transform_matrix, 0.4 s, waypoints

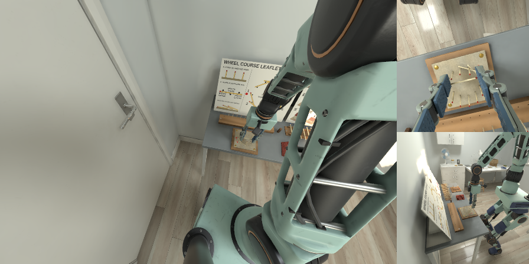R 384 108 92, 0 0 -100, -26 97 0, 46. Camera -19 168 649, 48 26 -84, 47 -88 0
matrix: -0.966 -0.259 0.002 0.384 -0.259 0.966 0.004 0.108 -0.002 0.003 -1.000 0.092; gripper: 0.046

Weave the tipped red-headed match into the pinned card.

matrix: -0.965 -0.262 0.005 0.382 -0.262 0.965 -0.005 0.103 -0.003 -0.006 -1.000 0.083; gripper: 0.042
